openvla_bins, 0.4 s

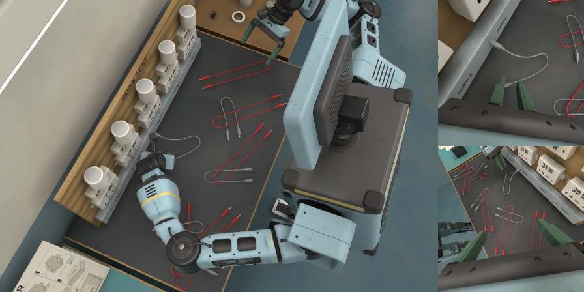R 131 -333 1371, -46 68 56, -69 -68 26, 110. L -202 34 1445, 6 -15 99, 99 13 -4, 24. Base. Camera 1446, 1 -36 -93

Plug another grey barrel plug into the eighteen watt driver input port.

128 128 128 128 128 128 255 117 144 140 128 150 184 56 128 128 128
